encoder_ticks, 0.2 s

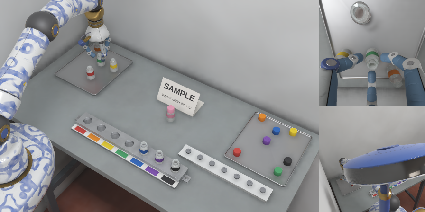R joints -14 64 0 48 0 67 -46, 673 152 55, 0 0 -100, 50 87 -1, 39, tips 0 -27 146, 24 14 146, -24 14 146. Torso joints 576. Base. Camera -286 -795 1134, 57 39 -72, 56 -83 0
1889,2781,2050,2597,2043,2816,1525,39,0,-27,146,24,14,146,-24,14,146,576,0,0,2048

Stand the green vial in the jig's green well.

1889,2794,2051,2601,2042,2797,1525,34,0,-24,145,20,12,145,-20,12,145,576,0,0,2048
